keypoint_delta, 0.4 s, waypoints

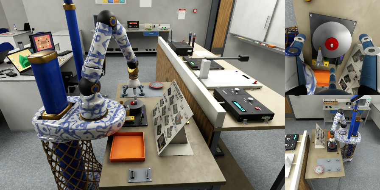R -61 586 1063, 0 100 0, 95 0 -31, 142, tips 0 -82 147, 71 41 146, -71 41 147. Base. Camera 1512, 0 47 88, 100 0 0

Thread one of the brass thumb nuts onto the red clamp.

R527467489515501467485500531t500515500i487492500m512493500 B500500500
